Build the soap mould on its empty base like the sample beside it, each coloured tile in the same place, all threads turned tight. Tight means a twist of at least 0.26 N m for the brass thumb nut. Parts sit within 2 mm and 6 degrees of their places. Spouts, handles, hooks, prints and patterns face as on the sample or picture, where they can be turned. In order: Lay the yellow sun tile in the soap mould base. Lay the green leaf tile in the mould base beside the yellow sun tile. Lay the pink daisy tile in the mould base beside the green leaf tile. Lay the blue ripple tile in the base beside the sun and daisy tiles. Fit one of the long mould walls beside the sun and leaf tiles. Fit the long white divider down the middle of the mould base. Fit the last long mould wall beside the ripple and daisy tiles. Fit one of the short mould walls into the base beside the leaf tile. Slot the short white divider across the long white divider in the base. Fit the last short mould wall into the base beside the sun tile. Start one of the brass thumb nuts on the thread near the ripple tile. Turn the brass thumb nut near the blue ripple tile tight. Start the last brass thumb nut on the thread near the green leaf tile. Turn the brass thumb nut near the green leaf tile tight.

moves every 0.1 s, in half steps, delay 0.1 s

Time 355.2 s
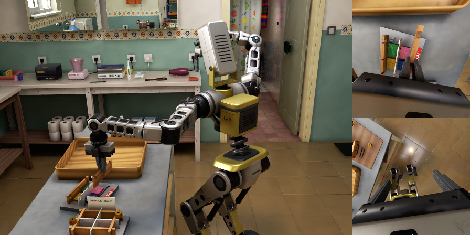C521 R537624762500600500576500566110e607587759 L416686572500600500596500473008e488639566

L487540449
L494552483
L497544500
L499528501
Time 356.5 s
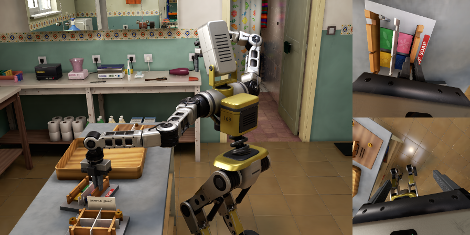C521 R537624762500600500576500566110e607587759 L414700563500600500596500472008e486643566

L500514500
L500510500
hold
hold
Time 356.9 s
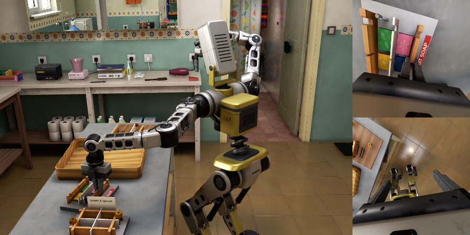C521 R537624762500600500576500566110e607587759 L414702563500600500596500472009e485643566

hold
hold
hold
hold
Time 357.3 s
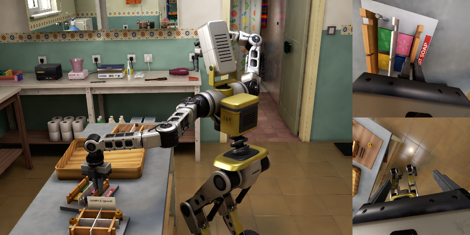C521 R537624762500600500576500566110e607587759 L414702563500600500596500472008e485643566

hold
L500502500500500500510
L500502500500500500506
hold
